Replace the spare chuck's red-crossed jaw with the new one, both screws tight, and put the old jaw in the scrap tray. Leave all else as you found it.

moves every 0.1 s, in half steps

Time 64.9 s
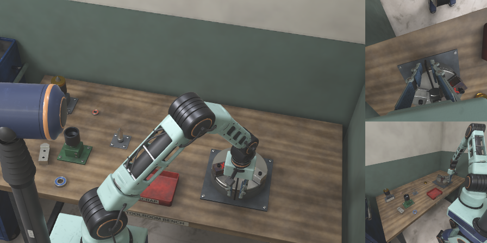C546 R557876530501600506403500523026e513740486

R497422506498562504500
R486428523497586506500
R471456548495596507500
R457482571495600507500
R450494582496602504500
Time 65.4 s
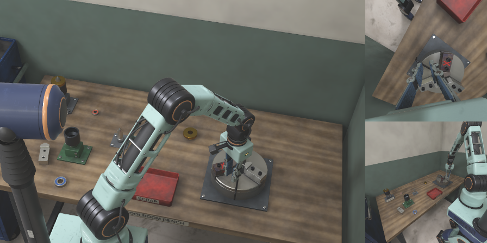C546 R551862539500600503446498584022e499735494

R452498575496592504500
R463500558497570503500
R478500536499546501500
R492500515500520500500
hold
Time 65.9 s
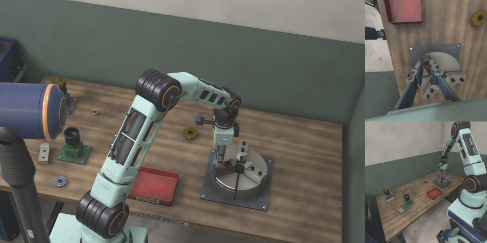C546 R543861553500600500499500600022e492737505

R501500499
hold
R500506500500498500496
R501518499
R501526499
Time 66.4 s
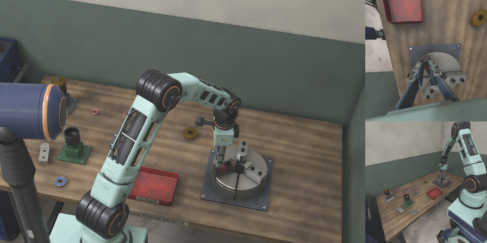C546 R543863553500600500499500600018e493738505

R501524499
R500514500
R500504500
hold
R500500500500500500491
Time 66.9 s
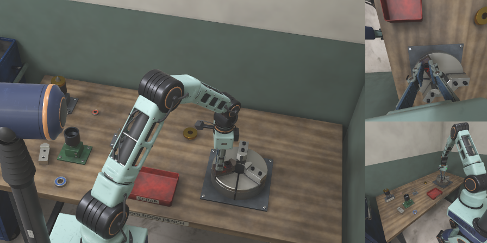C546 R543866552500600500499500600018e494739507

hold
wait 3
R501500499500500500496
hold
hold
R501500499500456500500
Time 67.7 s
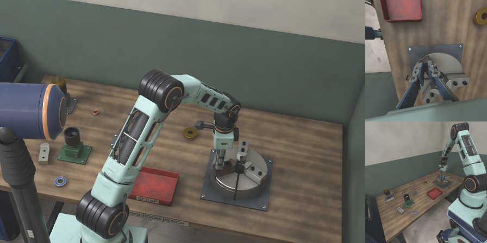C546 R543866553500600500494500600012e494739507

R501500499500412500500
R500500497500398500500
R500498497500402497500
R501496499501440499500
R501488499500480500500
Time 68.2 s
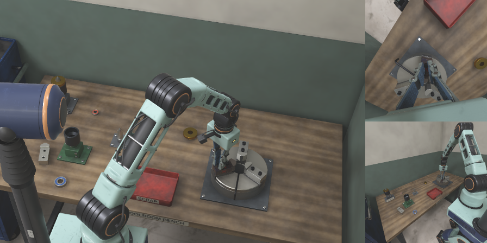C546 R543866553500600501429499570012e499739502

R501468499
R500450500
R499464499
R500488500
hold
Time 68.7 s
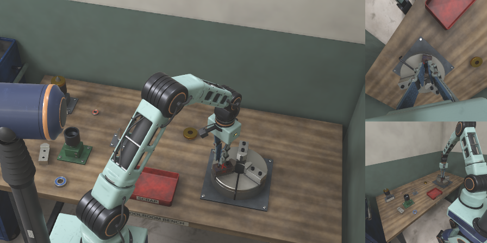C546 R543858552500600500429500570012e496736499

hold
R506500519
R516500542
R526502568
R533502581500498500500
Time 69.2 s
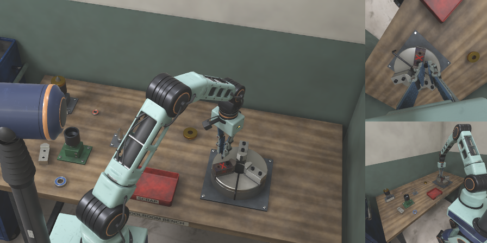C546 R547858563500600500429500570012e499740504

R533508581
R529520571e529558538
R518538543
R508548517
R501538504
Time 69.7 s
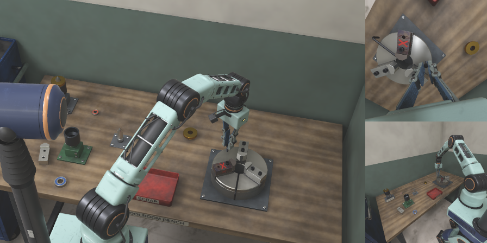C546 R552867576500600500428500570012e505754514

R500520500
hold
hold
hold
R500502500500500500510
hold
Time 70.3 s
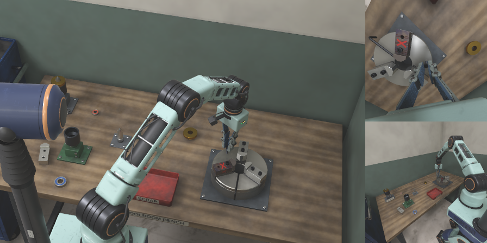C546 R552869576500600500428500570016e505755514

hold
hold
R499490499500504500500
R500474497500508500500
R498466483500524500500
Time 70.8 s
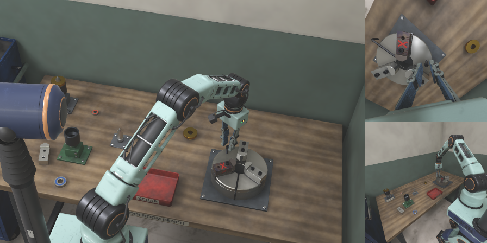C546 R552865575500600500432500573022e505754514

R494470460500550500500
R489480440500570500500
R487490426500578503500
R487496429500572503500
R490498444499556501500
